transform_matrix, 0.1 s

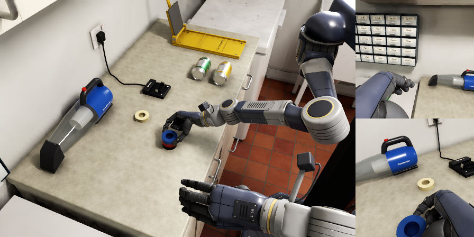R 543 -296 44, 74 12 -67, 18 -98 1, 32, tips 15 15 124, 15 80 125, 6 45 62, -10 42 56, -22 42 51. L 596 76 288, 0 -72 -69, -91 29 -30, 96, tips 15 12 123, 21 -106 124, 4 -106 125, -13 -107 122, -28 -104 102. Camera 794 356 830, -28 -65 -71, -92 39 0
right matrix: 0.654 0.178 0.735 0.543 0.129 -0.984 0.124 -0.296 0.746 0.014 -0.666 0.044; gripper: 0.032; thumb: 0.015 0.015 0.124; index: 0.015 0.080 0.125; middle: 0.006 0.045 0.062; ring: -0.010 0.042 0.056; little: -0.022 0.042 0.051
left matrix: -0.416 -0.909 -0.004 0.596 -0.627 0.290 -0.723 0.076 0.659 -0.299 -0.690 0.288; gripper: 0.096; thumb: 0.015 0.012 0.123; index: 0.021 -0.106 0.124; middle: 0.004 -0.106 0.125; ring: -0.013 -0.107 0.122; little: -0.028 -0.104 0.102

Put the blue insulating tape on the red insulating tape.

right matrix: 0.653 0.178 0.736 0.543 0.129 -0.984 0.123 -0.296 0.746 0.014 -0.666 0.044; gripper: 0.017; thumb: 0.015 0.022 0.124; index: 0.016 0.073 0.125
left matrix: -0.417 -0.909 -0.003 0.597 -0.627 0.290 -0.723 0.076 0.658 -0.300 -0.691 0.288
